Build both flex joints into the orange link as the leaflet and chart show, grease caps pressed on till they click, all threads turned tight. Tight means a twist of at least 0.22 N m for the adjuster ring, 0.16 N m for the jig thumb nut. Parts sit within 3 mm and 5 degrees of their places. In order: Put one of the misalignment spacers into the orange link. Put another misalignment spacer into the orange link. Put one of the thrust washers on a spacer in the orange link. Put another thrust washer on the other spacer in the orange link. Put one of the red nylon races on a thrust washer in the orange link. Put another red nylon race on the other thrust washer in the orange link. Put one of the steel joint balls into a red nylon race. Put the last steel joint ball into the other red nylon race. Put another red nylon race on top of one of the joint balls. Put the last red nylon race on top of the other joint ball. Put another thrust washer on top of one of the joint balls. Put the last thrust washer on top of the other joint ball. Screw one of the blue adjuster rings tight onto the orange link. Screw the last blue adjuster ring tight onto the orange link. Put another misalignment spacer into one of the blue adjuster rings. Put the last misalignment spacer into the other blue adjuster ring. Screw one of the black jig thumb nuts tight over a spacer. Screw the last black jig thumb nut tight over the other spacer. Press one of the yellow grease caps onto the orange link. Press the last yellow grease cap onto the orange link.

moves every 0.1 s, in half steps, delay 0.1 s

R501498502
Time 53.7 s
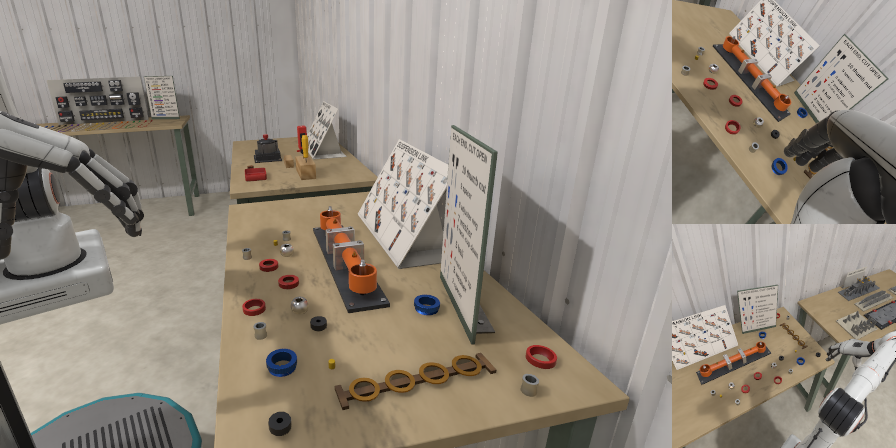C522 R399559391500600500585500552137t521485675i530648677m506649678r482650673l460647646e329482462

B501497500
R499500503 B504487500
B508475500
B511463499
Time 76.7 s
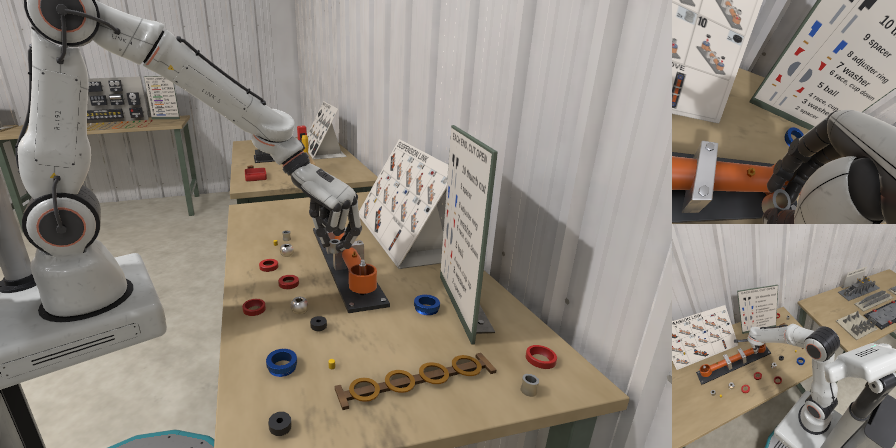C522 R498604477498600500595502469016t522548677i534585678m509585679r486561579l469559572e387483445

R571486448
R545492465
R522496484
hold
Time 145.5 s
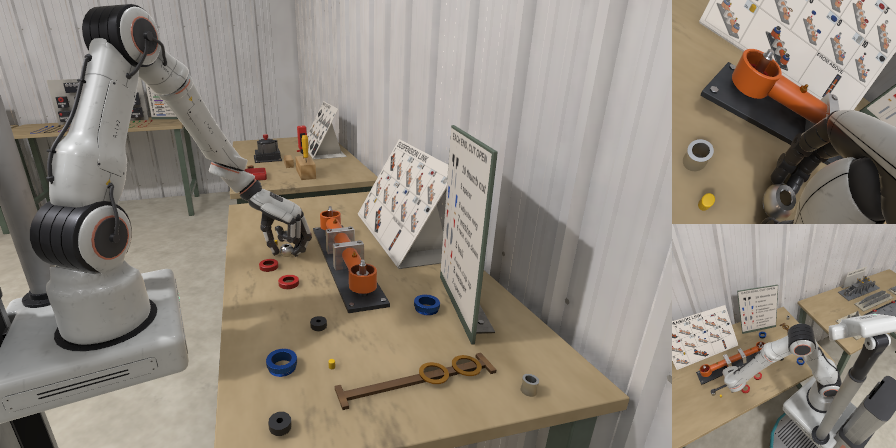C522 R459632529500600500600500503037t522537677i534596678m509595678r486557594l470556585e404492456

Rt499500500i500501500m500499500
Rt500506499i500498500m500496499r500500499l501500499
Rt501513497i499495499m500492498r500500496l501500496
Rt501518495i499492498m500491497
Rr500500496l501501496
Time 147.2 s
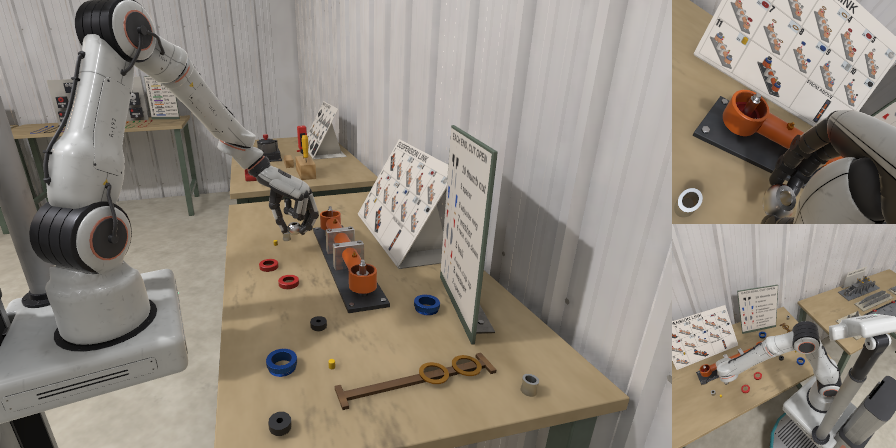C522 R470615538499600500600501503031t522540676i534593678m508592678r485560580l469560573e406492455

R579446574
R578452573
R565468560
R549484542
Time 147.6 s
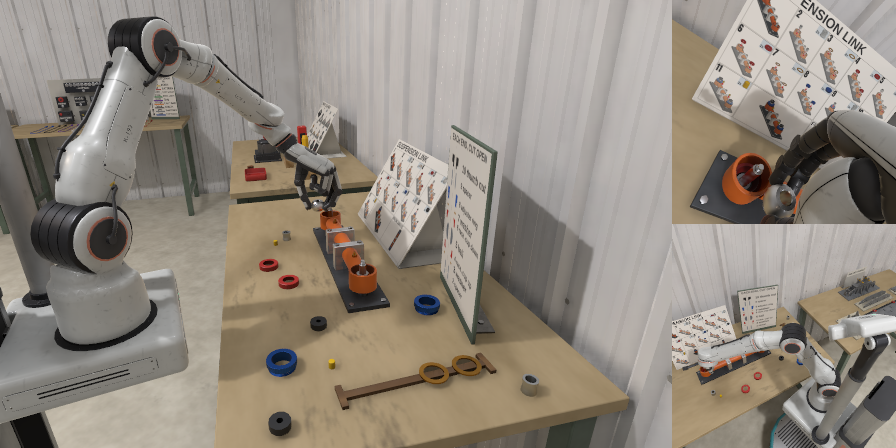C522 R485605553499600499600501503031t522540676i534593678m508592678r486561579l469560572e412498462

R528492526
R510496509
R499498498503500497500
hold
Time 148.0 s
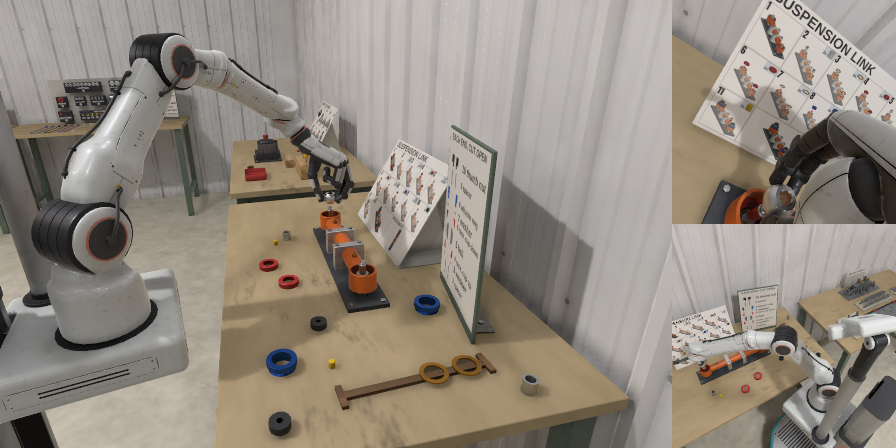C522 R492604560499600499600501503031t522540676i534593678m508592678r486561579l469560572e416503467

hold
R497506499
R497514499
R497520497t499517496
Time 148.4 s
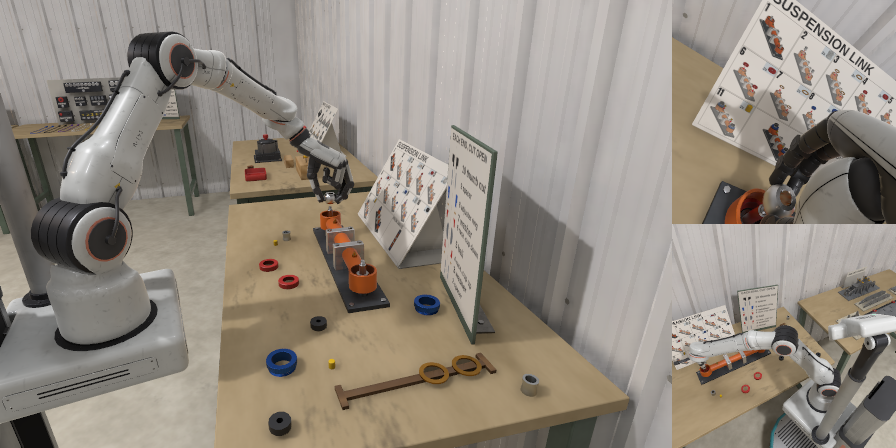C522 R492605560500600500600500503031t522540676i534593678m508592678r486561579l469560572e416503467

R497520497
R499522498
R499522498
R499518496
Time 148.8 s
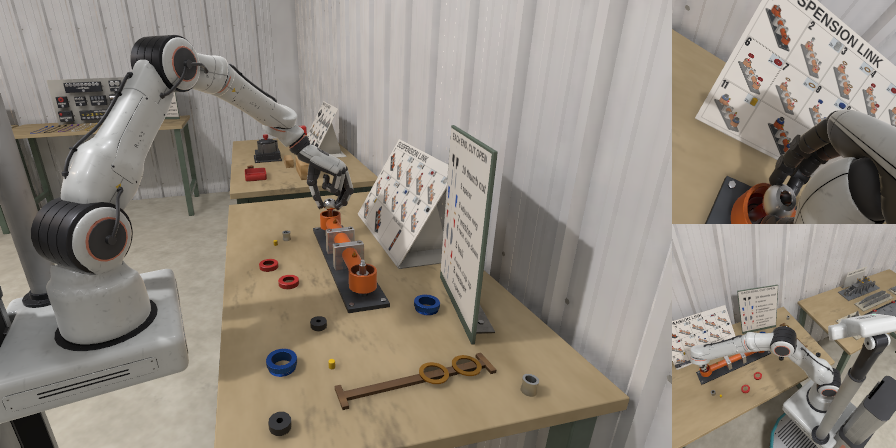C522 R492609560500600500600500503031t521540677i534593678m508592678r486561579l469560572e416505468

R499510496
hold
hold
hold
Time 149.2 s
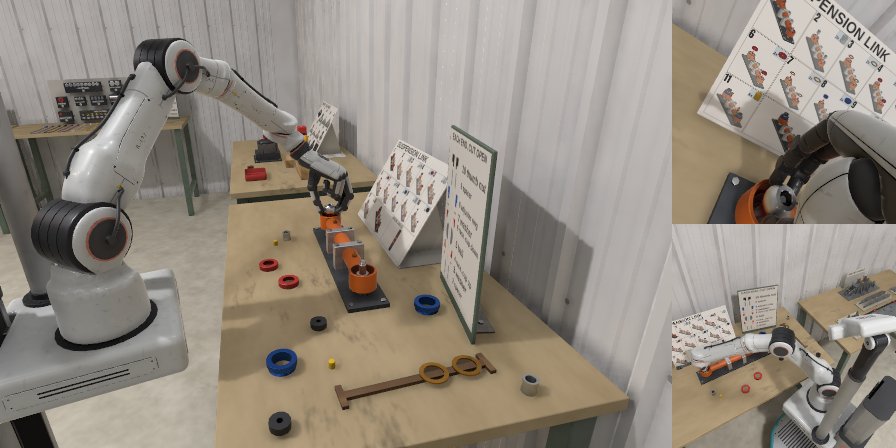C522 R492613560500600500600500503031t521540677i534593678m508592678r486561579l469560572e417505469

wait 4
Rt500509498i499496499m500495498
Rt499500500i500499500m500499500
Rt500499500i500501500m500501500
Rt500499500i500502500m500502500
Rt500499500i500502500m500502500
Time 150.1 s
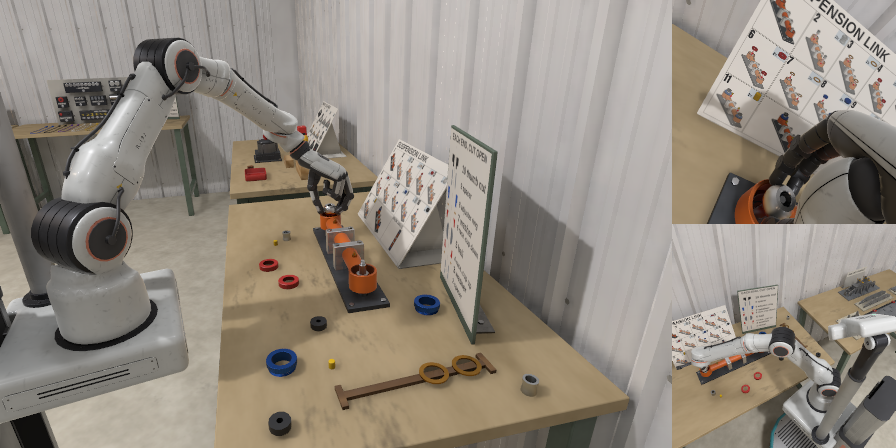C522 R492613560500600500600500503035t521538677i534594678m508593679r486561579l469560572e417505469

R499494496t500496500i500504500m500505500r500499502l500499502
R499480496t500491500i500509500m500510500r500498506l501497504
R496462495t500489500i500511500m500512500r500495507l501497508
R489456487r500498508l501499504
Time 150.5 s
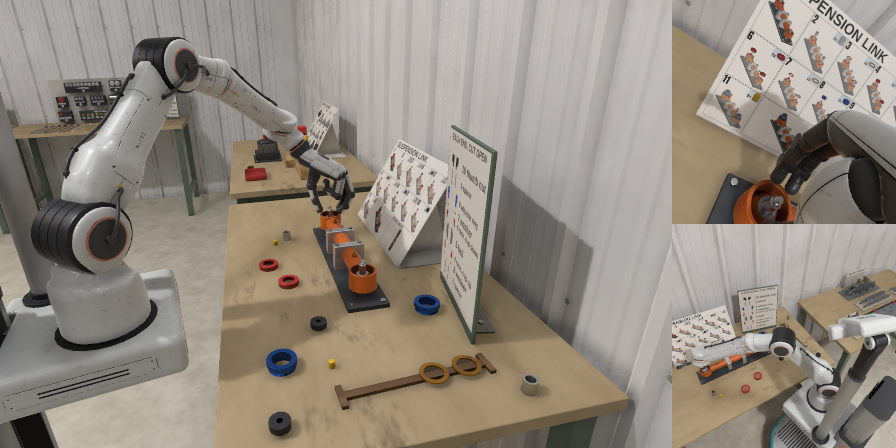C522 R492611560500600500600500503044t521534677i534599678m508599679r486560582l469558574e417505469

R481464475r500500505l500500502
R465486455m500501499r500501505l500500502
R449506437r500500503
R437518422r500500503l501500502
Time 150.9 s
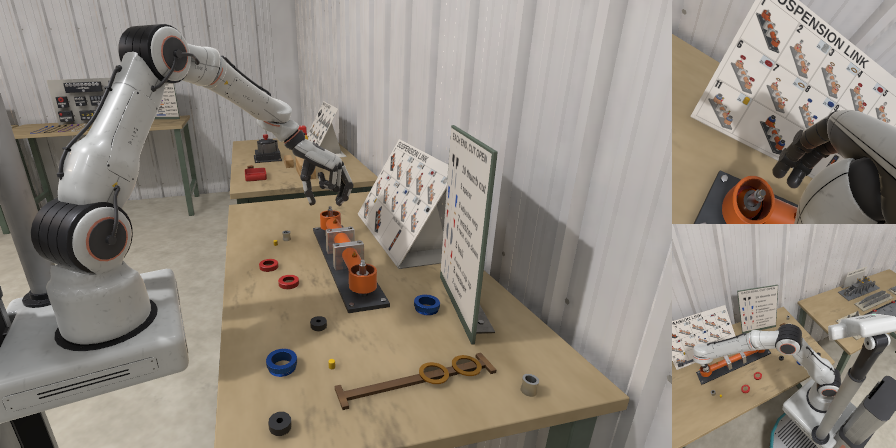C522 R488604555500600500600500503060t521526677i534607678m508608678r486558590l469557580e413499463

R433522415l501500502
R429526412l501500502
R426528407
R425528405l500499502
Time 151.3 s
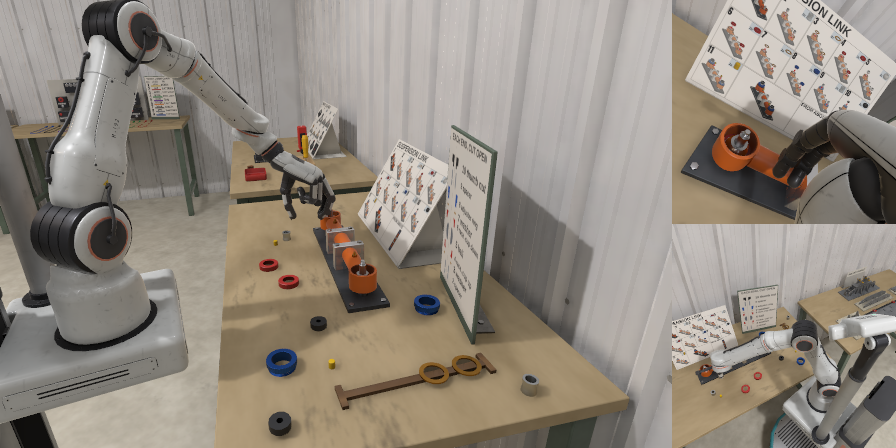C522 R473609537501600501600499503061t521526677i534607678m508608678r486558593l470557583e405490450

R426528407
R426528407
R432524413
R449520433l501500500
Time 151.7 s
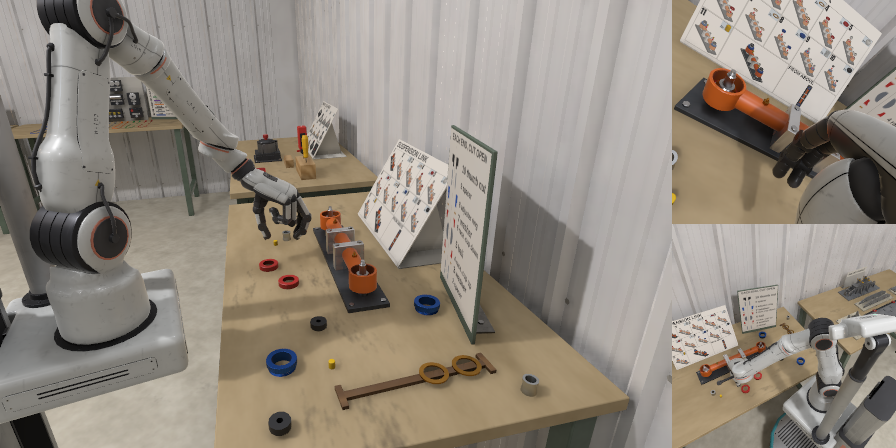C522 R457616517501600501600499503061t521526677i534607678m508608678r486558593l469556584e397484437

R466514457
R484506478
hold
hold
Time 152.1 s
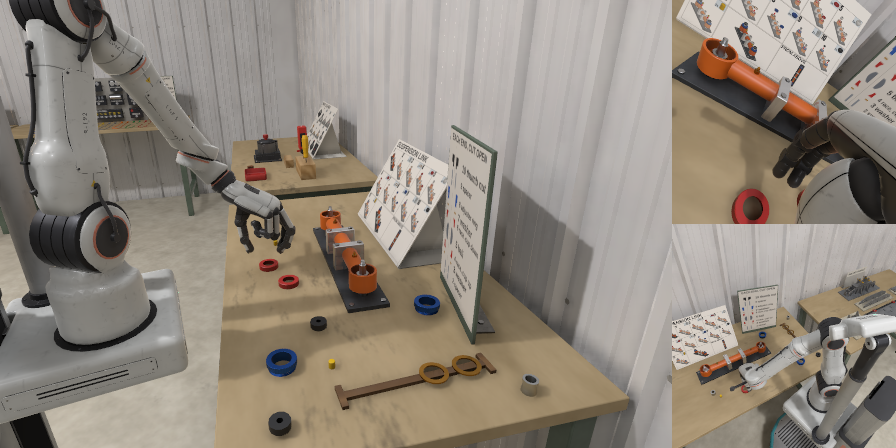C522 R448619506501600501600499503061t521526677i534607678m508608678r486558593l470556584e394482430

hold
hold
hold
R500500500
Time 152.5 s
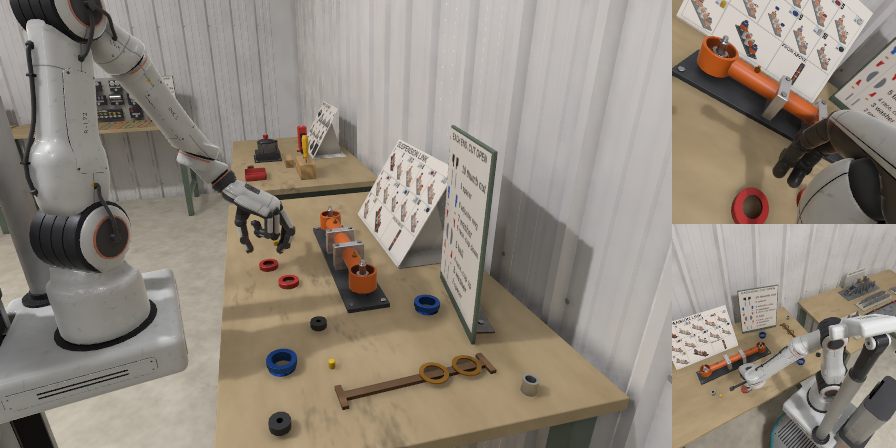C522 R448619507500600500600500503061t521526677i534607678m508608678r486558593l470556584e394482430

hold
hold
hold
R503506503t500506500i499494500m500495500
R505514509
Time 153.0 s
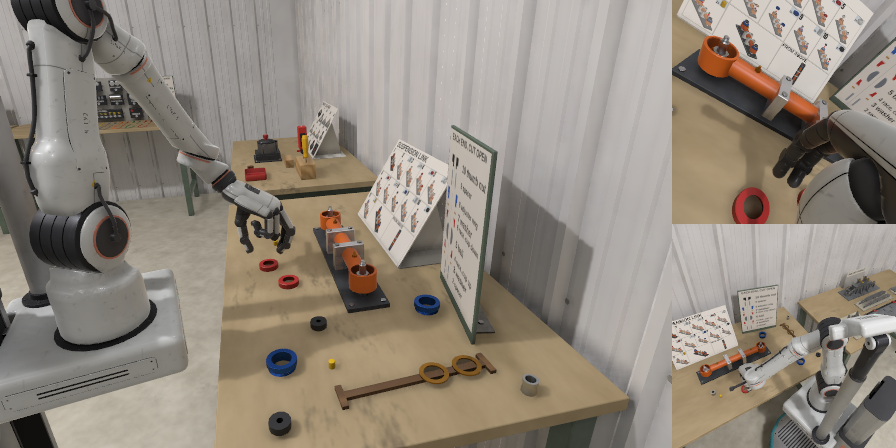C522 R448619507500600500600500503061t521526677i534607678m508608678r486558593l470556584e394482431

R505524513t500505500i500495500m501496500
R504530511m501500500
R502534506t501507498i500496499m500497499r500500498l500500498
R502532499t500501500i500499500m499500500r500499500l500499500
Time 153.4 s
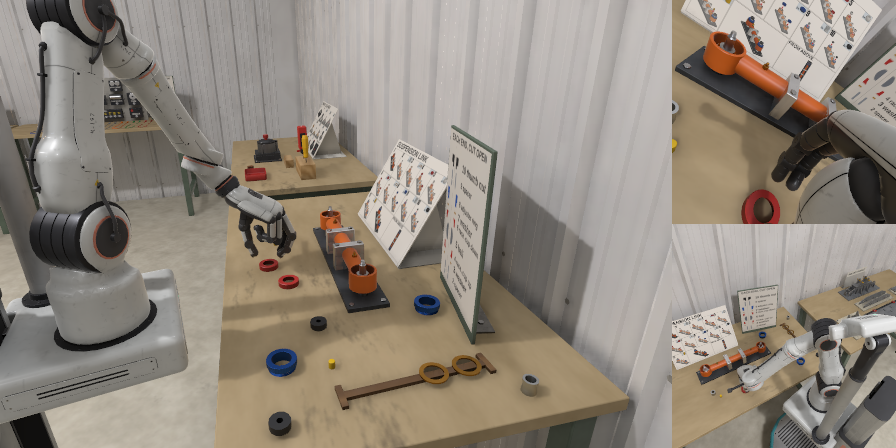C522 R449625510500600500600500503049t521532677i534601678m509603678r486558593l470556584e396484437

R499524498t500504499i500497500m500498500r500500499l500500499
R499512498t500497501i500501501m500499501r500500501l500500501
Ri500501500r500500501
Ri500502500
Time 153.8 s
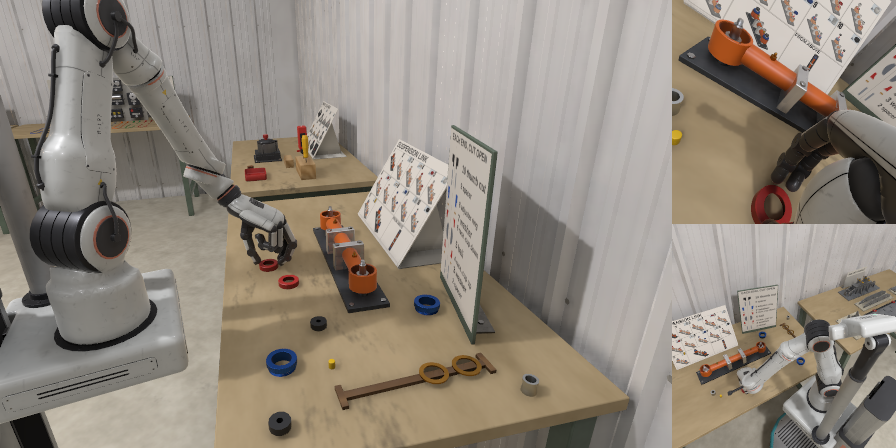C522 R449630510500600500600500503044t521535676i534598678m509601678r486557593l469555584e398485442

Rt500499500
hold
Rt500504500i500497500m500497500
Rt500510500i500491500m500491500
Rt500512500i500488500m500488500
Rt500504500i500495500m500496500
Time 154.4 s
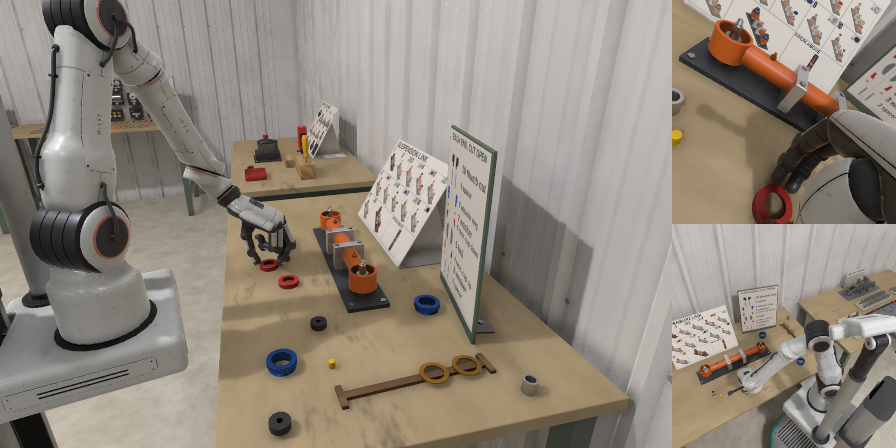C522 R449630510500600500600500503037t521537677i534595678m509596679r486557594l469555584e398485442

Rt500505498i499500499m500498498r500500499l501500499
R501502496t501505498i499501499r500500496l501501497
Rt501505498i499500499m500498498l501501496
Rt500505499m500497499r500500496l501501496
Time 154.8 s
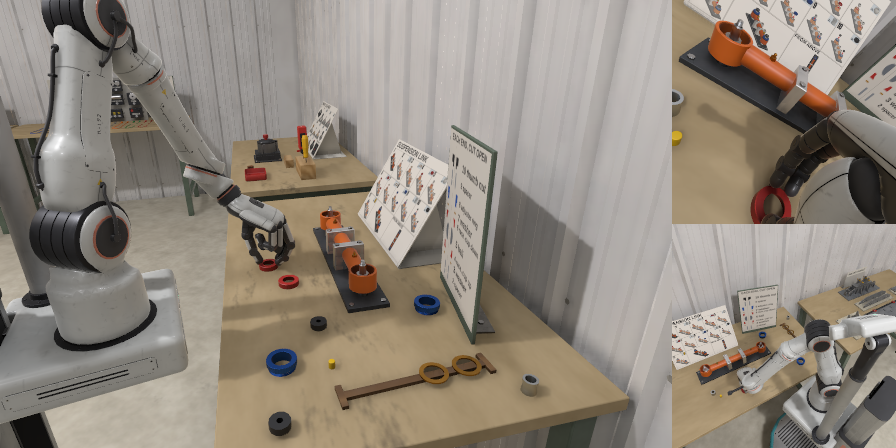C522 R449630510500600500600500503030t522542676i533592678m509594678r486557592l470556583e398485442

Rt500505499i500498500r500500496l500501497
Rt501506498i500498499m500496498r500500496l500501497
Rt501507498r500501496l500501497
R499498498t501508498i500498499m500495498r500501496l500501497
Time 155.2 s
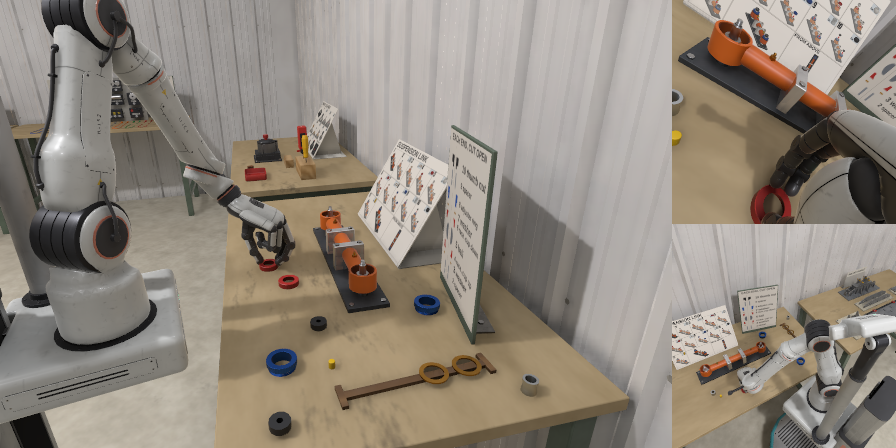C522 R449630510500600500600500503029t522543676i533591677m509595678r486557587l470557578e398485442

R499482498t501509498i500498500l500501497
R503464501t501509498i500498500m500494498r499501497l500501497
R509448507r499501497
R520442521r499502498l500501498
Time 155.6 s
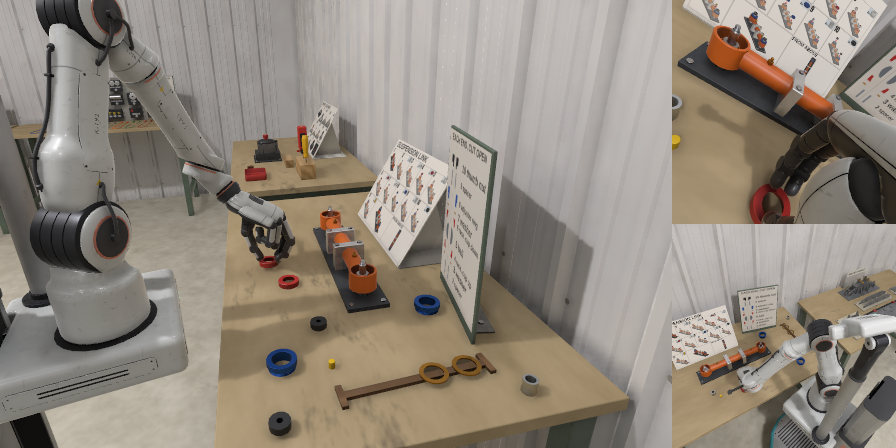C522 R450626510500600500600500503028t522544675i533591677m509595677r486558582l469559574e397484439

R538448542r500502498
R556458563r500502499
R569464578r500502499
R573464583
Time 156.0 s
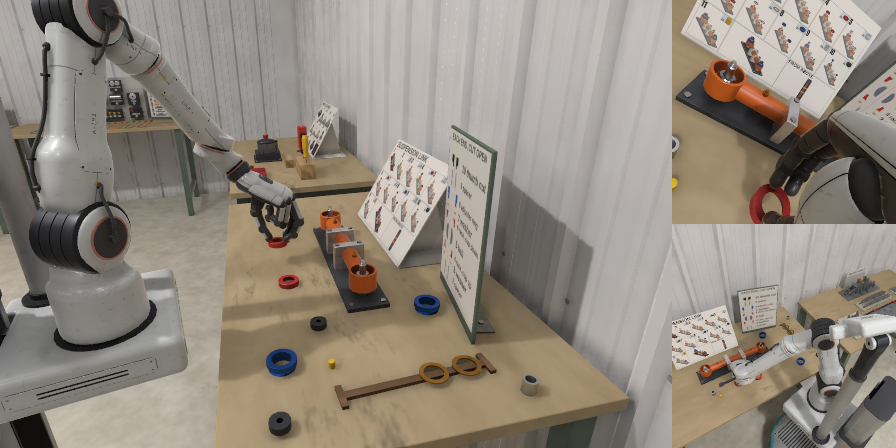C522 R459614521500600500600500503028t522544675i533591677m509595677r486560580l469560572e400486441

R574464585
R571464583
R570464581
R570464580
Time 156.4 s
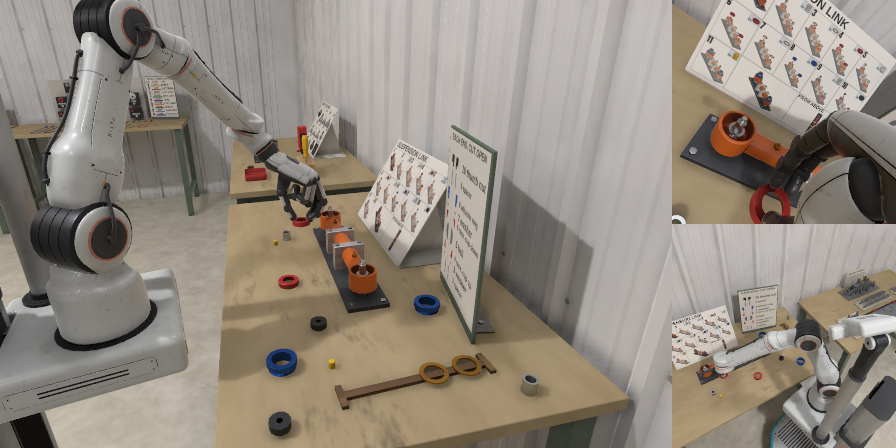C522 R475607540499600499600501503028t522544675i533591677m509595677r486561579l469560572e407492454

R566470575
R560478568
R546490554
R531500536
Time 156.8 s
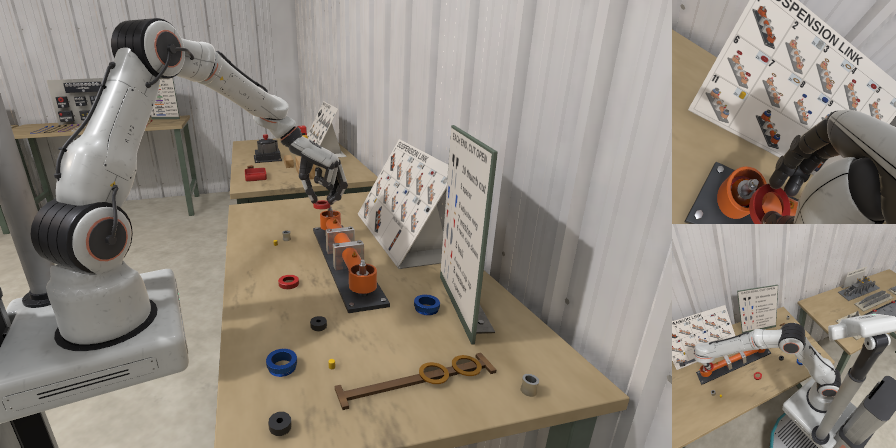C522 R489601557499600499600501503028t522544675i533591677m509595677r486561579l469560572e415501465

R516502516
hold
hold
hold
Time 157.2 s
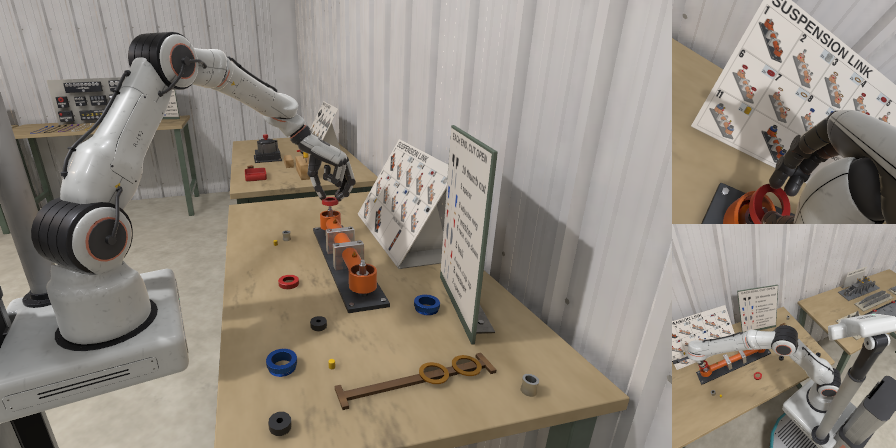C522 R492602560499600499600501503028t522544675i533591677m509595677r486561579l469560572e416503467

hold
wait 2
R497496497
hold
hold
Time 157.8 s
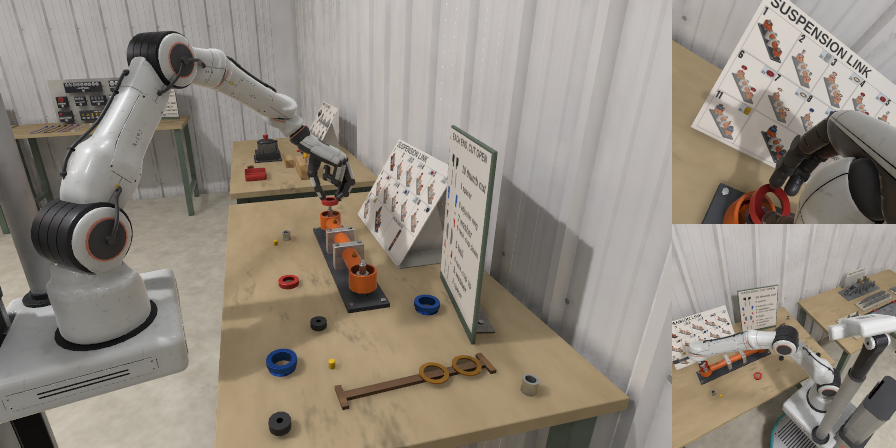C522 R492602560500600500600500503028t522544675i533591677m509595677r486561579l469560572e416503466

hold
R501502496
R501508496
R499520496
R499528498
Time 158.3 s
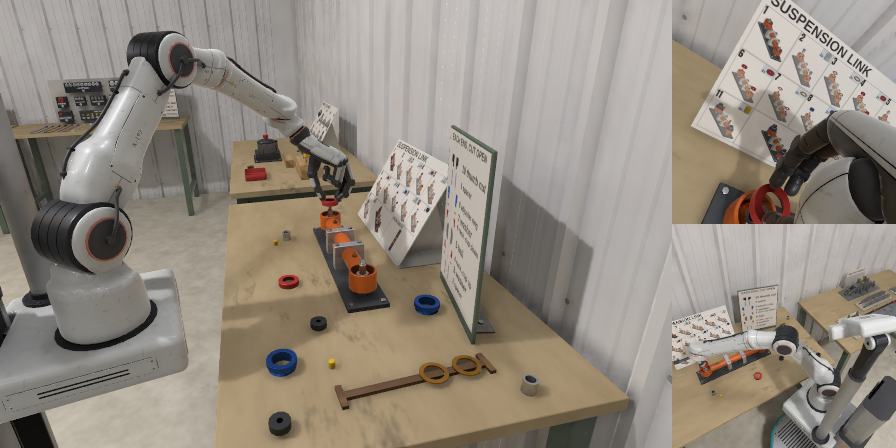C522 R492603560500600500600500503028t522544675i533591677m509595677r486561579l469560572e416503467

R499528498
R499522496
R499516496
R499512496
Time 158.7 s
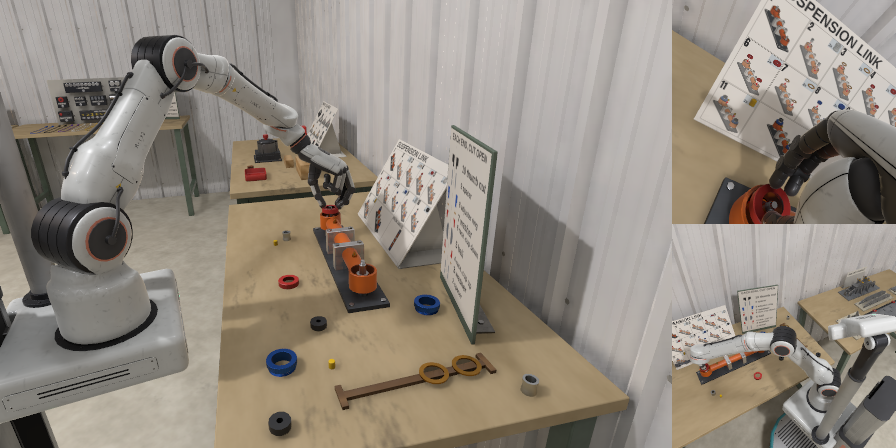C522 R492609560500600500600500503028t522544675i533591677m509595677r486561579l469560572e417504468

R499512498
R499516498
hold
hold
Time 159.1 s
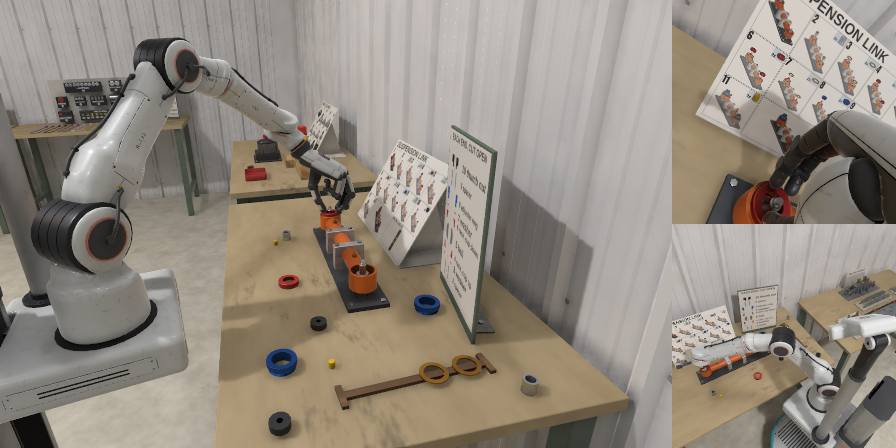C522 R492613560500600500600500503028t522544675i533591677m509595677r486561579l469560572e417506469

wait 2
Rt500506498i500499499m500496498r500500501l501499501
Rt500497500i500506501m500503500r500500504l502497503
Rt499486501i500514501m500510500r500497507l501498506
Rt499482501i500516501m500512501r500496511l501498507
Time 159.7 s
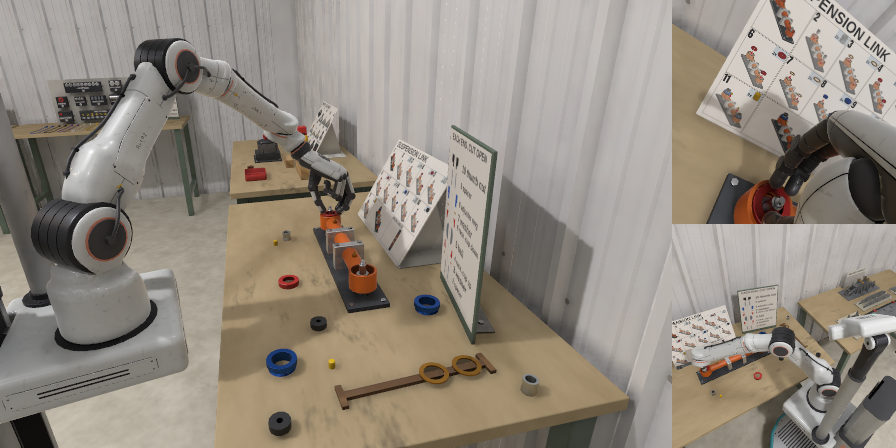C522 R492613560500600500600500503031t522543675i533594677m509596677r486561582l470557575e417506469

Rl500499505
R499496496i500504500r500499506
R499480496l500500502
R498462494l500500502
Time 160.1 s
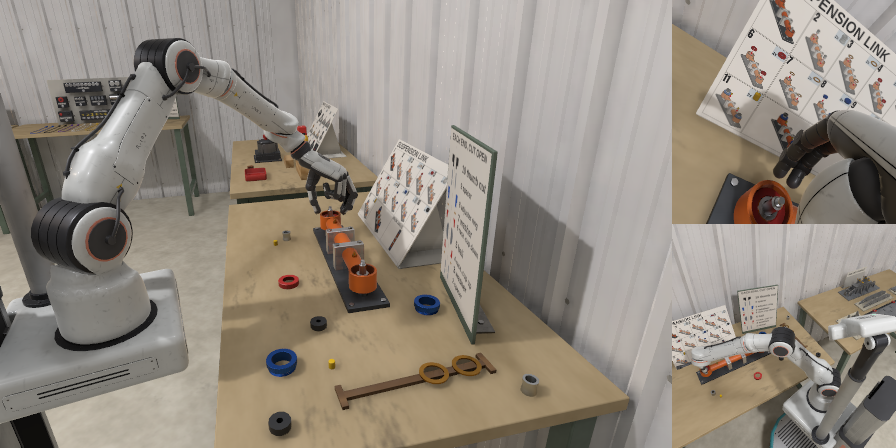C522 R492613560500600500600500503060t521526676i533607678m509607678r486557592l469556581e417506469

R493452486500502500500l500500503
R488456472500506500500
R479472446500510500500l501500502
R470490419500516500500
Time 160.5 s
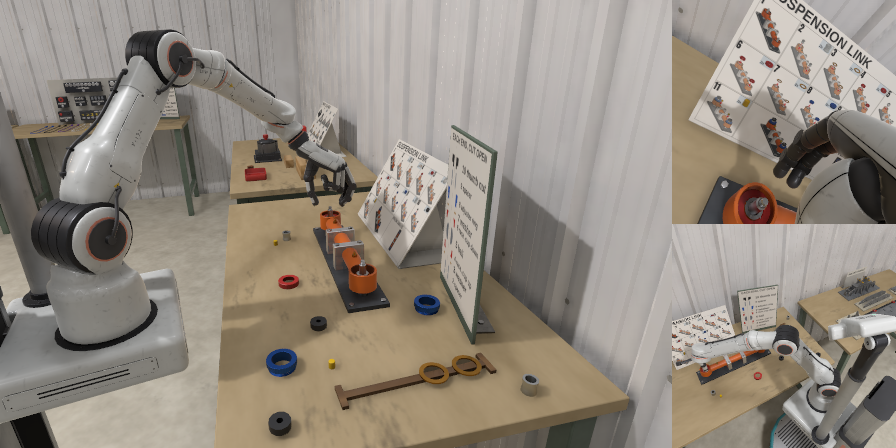C522 R491603556500600501600500500061t521525676i533607678m509607678r486557593l469556584e414499463

R463502399498520501500
R458506392498520501500
R457508388498522501500
R456510386498522501500
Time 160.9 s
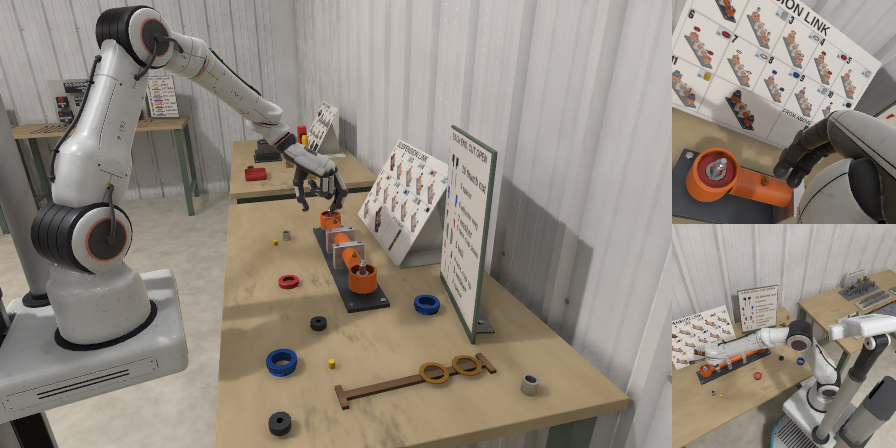C522 R483604537500600501599500488061t521525676i533607678m509607678r486557594l470556585e409492453

R456518386496522501500
R460528389496522501500
R460536389496522501500
R460538391496522501500
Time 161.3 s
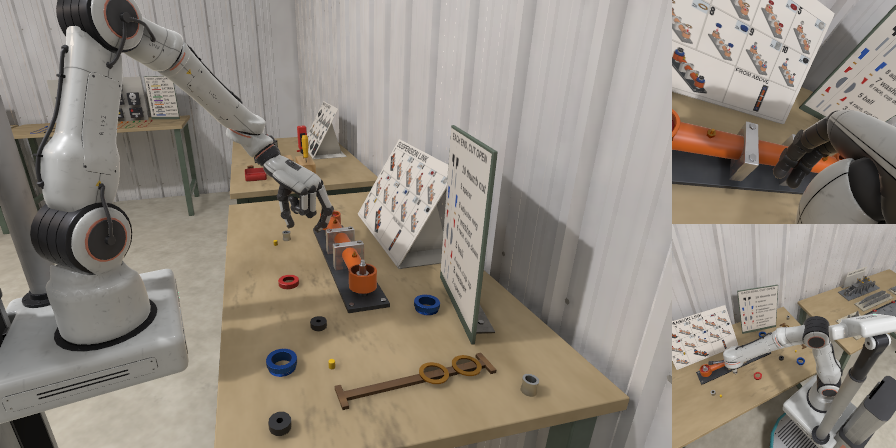C522 R473609510501600501595500470061t521525676i533607678m509607678r486557594l470556585e401485438

R459540394496522501500
R464538400498520501500
R472528425498514501500
R482518449499510503500
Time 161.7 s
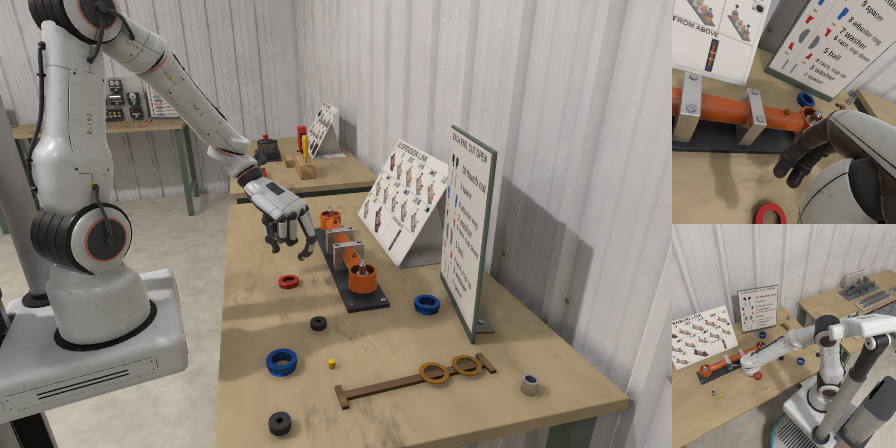C522 R465618488501600501590500456061t521525676i533607678m509607678r486557594l470556585e398483430

R492508475
R497502492496502501500
hold
hold
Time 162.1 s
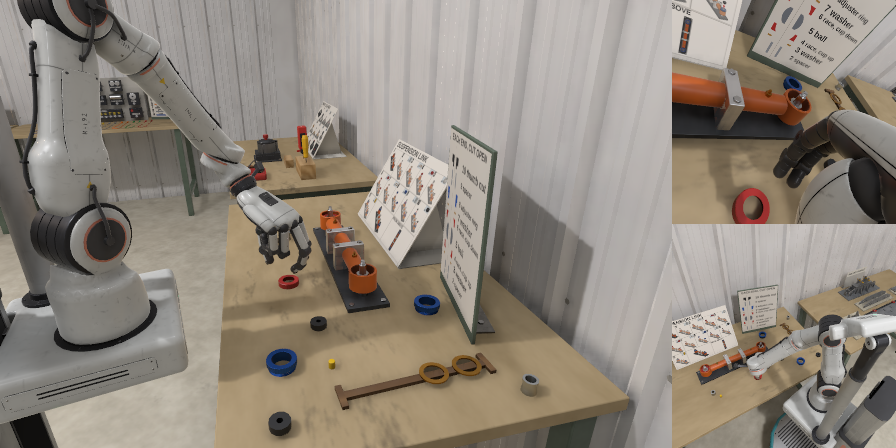C522 R463619484500600500588500453061t521525676i533607678m509607678r486557594l470556585e398482430

hold
hold
R508510504t500504500i500496500m500495500
R513524508
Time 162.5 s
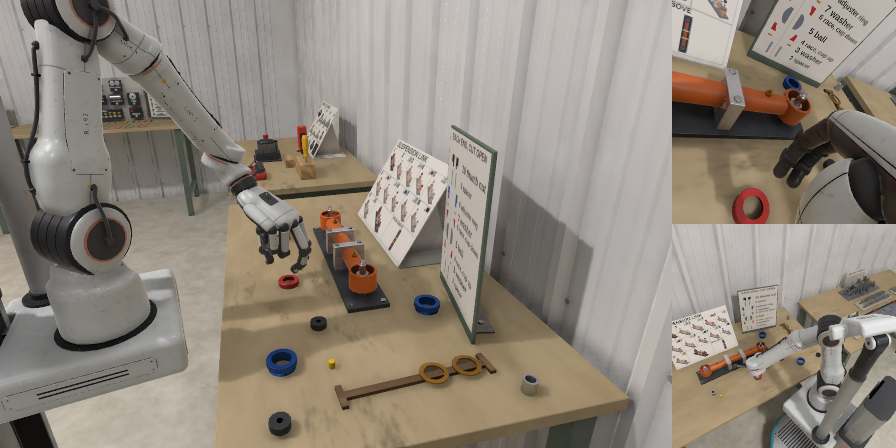C522 R463620484500600500588500453060t521526676i533607678m509607678r486557594l470556585e398482430

R511538507t500504500i500496500m500495500
R506544504t500503500i500496500
R503534501t500503500
R500522500t500501500i500499500m500498500
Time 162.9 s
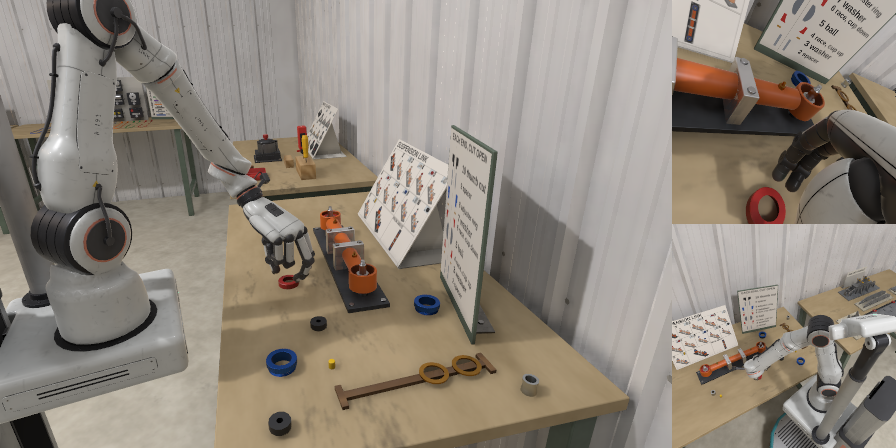C522 R466629486500600499588500453049t521531676i533601678m509601678r486557594l470556585e403485439

R499508496t501507499i500497500m500495499r500500497l500500498
Rt500499500i501500500m500499500r500500501l500499500
Rt500505500i500497500m500499500r500500499l500500499
Rt500498501i500501500m500503500r500500502l500500501
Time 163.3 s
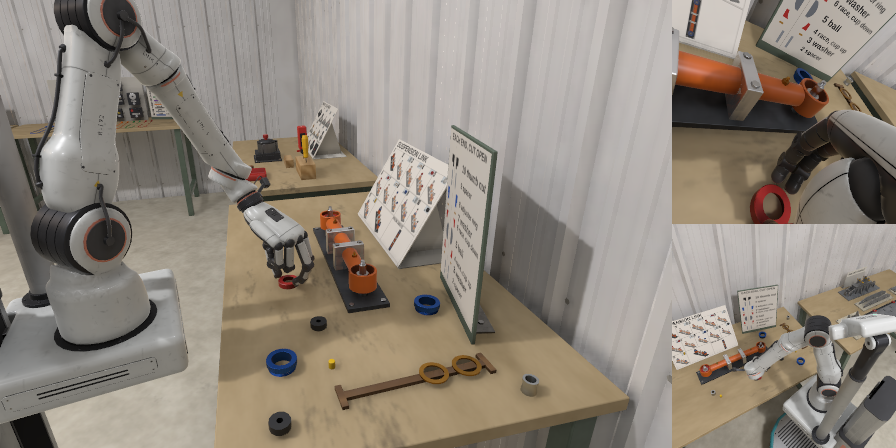C522 R466630486500600500588500453044t522533676i534599678m509598678r486557593l470555584e403486440

Rt500500501i500498500m500498500r500500501
Rt500504500i500493500m500492500
Rt500511500i500489500m500489500
Rt500512500i500488500m500488500
